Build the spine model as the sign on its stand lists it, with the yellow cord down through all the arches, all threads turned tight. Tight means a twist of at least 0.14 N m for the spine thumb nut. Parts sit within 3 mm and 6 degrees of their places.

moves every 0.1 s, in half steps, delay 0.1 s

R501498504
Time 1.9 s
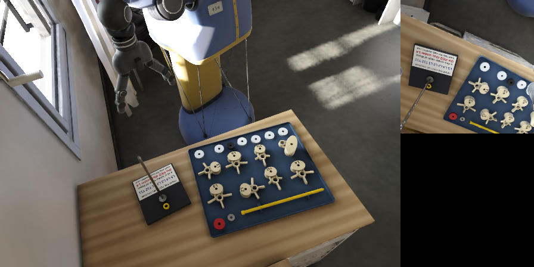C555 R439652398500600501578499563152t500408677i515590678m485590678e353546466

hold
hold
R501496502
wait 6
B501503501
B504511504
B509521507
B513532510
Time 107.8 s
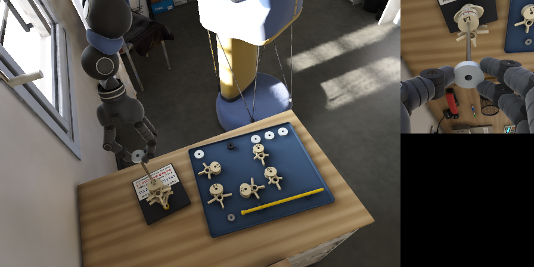C555 R439656343504596471599499511026t500475676i515524678m485523678e426557481

hold
hold
R499504504494500500500
R498512507487500499500
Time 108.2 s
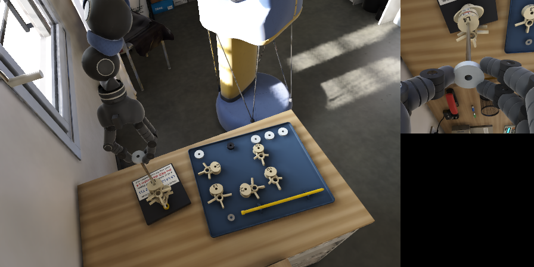C555 R439657343504595469599499511026t500475676i515524678m485523678e425558482

R498516507489500499500
R502516506493500498500
R503510503t500514495i500488496m500490497
hold
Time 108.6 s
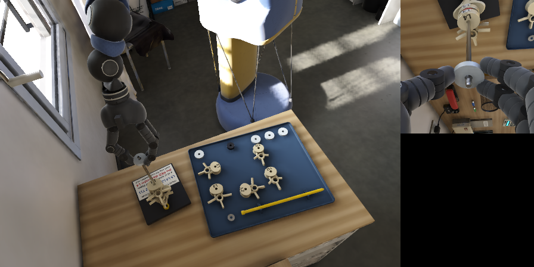C555 R439660344505593464599499511026t500475676i515524678m485523678e420561486

hold
hold
R501498502
hold
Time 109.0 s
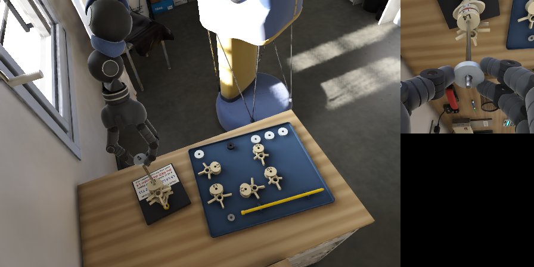C555 R439660344505593464599499511026t500475676i515524678m485523678e420561486

R499498502
hold
hold
R501516502504500501500
R502538499507500502500
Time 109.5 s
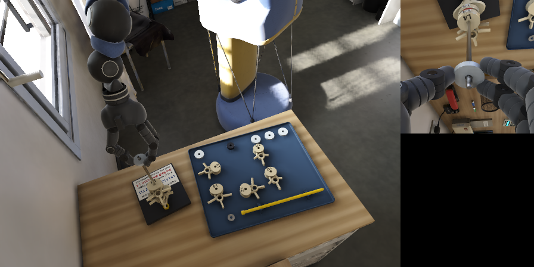C555 R438661344505593464599499511026t500475676i515524678m485523678e421562484

R502564499
R502578501502500501500
R501584502
R501584502
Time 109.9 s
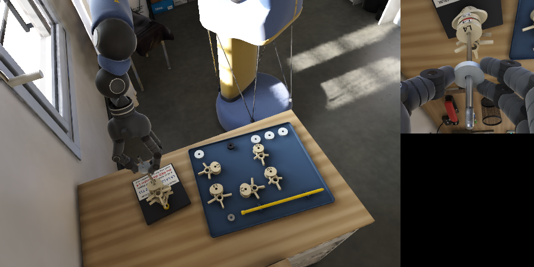C555 R438676344504595468599499511026t500475676i515524678m485523678e419568479

R501574502
R502560501500500500500
R501542502
R501524502
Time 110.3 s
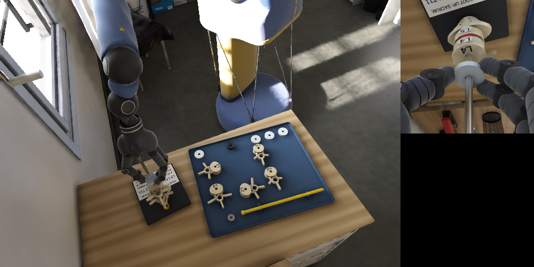C555 R439692344504595468599499511026t500475676i515524678m485523678e416574476

R501510502
hold
hold
hold
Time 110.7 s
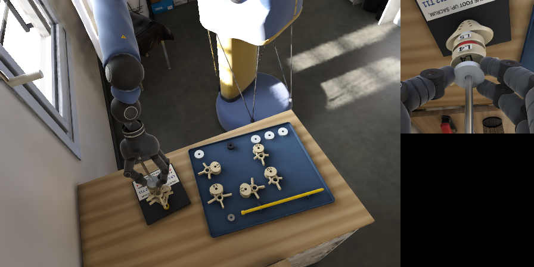C555 R439695344504595468599499511026t500475676i515524678m485523678e416575475

hold
hold
R502494501
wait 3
Rt500507498i500494498m500495498
Rt500501500i500499500m500499500
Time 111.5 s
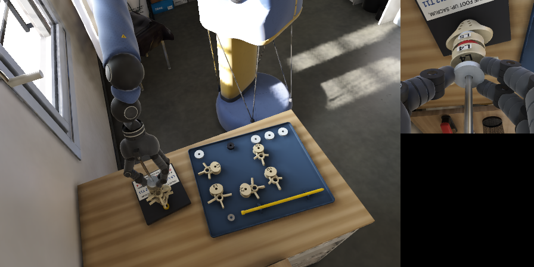C555 R439694344504595468599499511026t500475676i515524678m485523678e416575475

Rt500498500i500501500m500501500
Rt500497500i500503500m500503500
hold
hold
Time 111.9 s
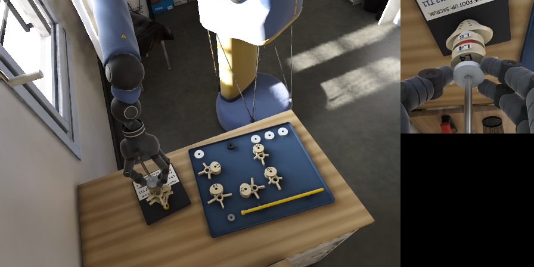C555 R439694344504595468599499511031t500472677i515526678m485525678e416575475

Ri500501500m500501500
Rm500502500
R499494513t500492500i500508500m500509500
R496490530t500490500i500510500m500511500
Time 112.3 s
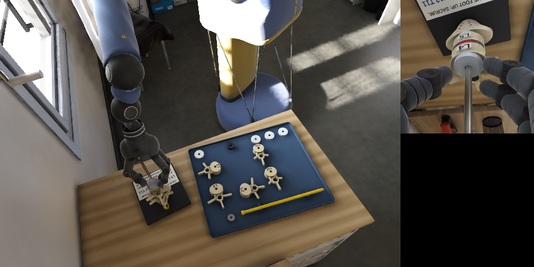C555 R439694344504595468599499511034t500471677i515528678m485528678e416575476

R494484554t500491500
R494476574
R504484576
R523504560500496500500
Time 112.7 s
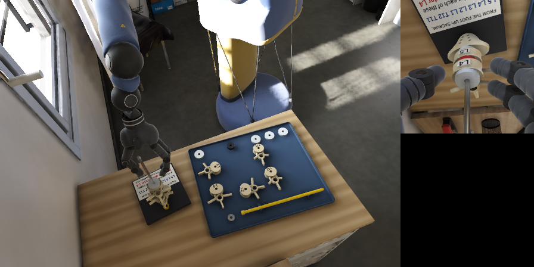C555 R438691356504594467599500511053t500461677i515537678m485537678e413570489

R551528534500492500500
R577550514500490500500
R594562501500490500500
R603562488500490500500
